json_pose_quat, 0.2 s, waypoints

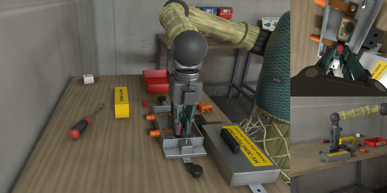R 788 103 61, 0 0 -100, -95 32 0, 18. Base. Camera 1116 522 409, -40 -80 -44, -90 44 2
{"arm": {"position": [0.788, 0.103, 0.061], "rotation": [0.000, -0.583, 0.813, 0.003], "gripper": 0.018}, "base": [0.000, 0.000, 0.000]}

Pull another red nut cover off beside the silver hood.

{"arm": {"position": [0.787, 0.104, 0.079], "gripper": 0.009}}
